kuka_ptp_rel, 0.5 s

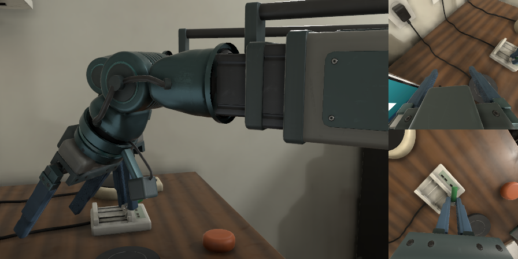R joints -14 126 126 -7 -92 -72, 680 -40 58, -1 -12 -99, -100 6 1, 13. L joints 0 16 16 0 -50 0, 636 170 112, 64 0 -77, 0 -100 0, 80. Torso joints 566. Camera 216 523 316, 49 -86 -17, -87 -49 0

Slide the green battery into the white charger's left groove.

R: PTP_REL {A1 -0.16, A2 31.5, A3 31.5, A4 0.58, A5 -7.21, A6 34.23}
R: GRIP(0.0)
